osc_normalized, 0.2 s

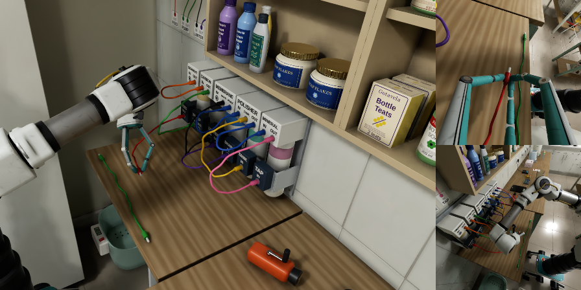R 467 -24 71, -14 -62 -77, -94 34 -10, 8, tips 0 -16 197, 8 5 197, 2 6 194. Base. Camera 126 -899 780, 51 67 -54, 82 -57 8

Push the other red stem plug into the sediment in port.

[0.066, 0.149, 0.157, -0.012, -0.004, 0.224, 0.84, 0.000, 0.000, 0.000, 0.000, 0.000, 0.000, 0.000, 0.000, 0.000, 0.000, 0.000, 0.000]
